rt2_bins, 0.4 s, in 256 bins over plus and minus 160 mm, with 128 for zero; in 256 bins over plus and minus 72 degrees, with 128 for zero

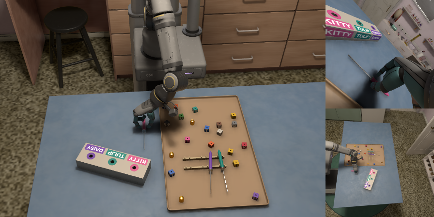R 467 -80 864, 1 0 -100, -4 -100 0, 11, tips 13 22 105, 12 56 106, 6 37 62. Base. Camera 1356 -87 1852, -70 6 -71, 8 100 0

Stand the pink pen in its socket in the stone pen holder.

0 128 128 124 128 128 128 220 128 128 128 128 128 128 128 128 128 128 128 128
